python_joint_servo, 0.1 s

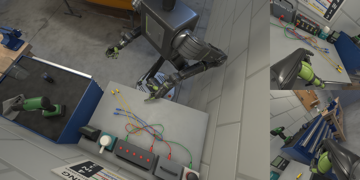R joints -40 12 0 136 -1 -20 91, 356 -189 142, 70 65 -29, 68 -73 -2, 15, tips 17 25 107, 17 68 107, 6 44 74, -10 40 66, -21 39 59. L joints -55 14 -2 137 -9 -20 100, 274 185 80, 61 -66 -45, -66 -73 18, 71, tips 15 12 123, 15 -105 124, 6 -43 74, -10 -40 66, -21 -39 60. Torso joints 474. Base. Camera 478 456 954, -15 -36 -92, -83 55 -7
right.servo_j([-0.692, 0.205, -0.003, 2.369, -0.026, -0.353, 1.594])
right.gripper.move(0.015)
right.move_thumb(0.017, 0.025, 0.107)
right.move_index(0.017, 0.068, 0.107)
right.move_middle(0.006, 0.044, 0.074)
right.move_ring(-0.010, 0.040, 0.066)
right.move_little(-0.021, 0.039, 0.059)
left.servo_j([-0.953, 0.242, -0.033, 2.388, -0.159, -0.350, 1.740])
left.gripper.move(0.071)
left.move_thumb(0.015, 0.012, 0.123)
left.move_index(0.015, -0.105, 0.124)
left.move_middle(0.006, -0.043, 0.074)
left.move_ring(-0.010, -0.040, 0.066)
left.move_little(-0.021, -0.039, 0.060)
torso.move(0.474)
base.move(0.000, 0.000, 0.000)

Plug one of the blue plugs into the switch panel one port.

right.servo_j([-0.692, 0.203, -0.004, 2.369, -0.027, -0.353, 1.594])
right.gripper.move(0.016)
right.move_middle(0.006, 0.043, 0.074)
right.move_little(-0.022, 0.039, 0.059)
left.servo_j([-0.953, 0.242, -0.033, 2.388, -0.159, -0.349, 1.740])
left.move_index(0.016, -0.105, 0.124)
base.move(-0.004, -0.003, -0.105)
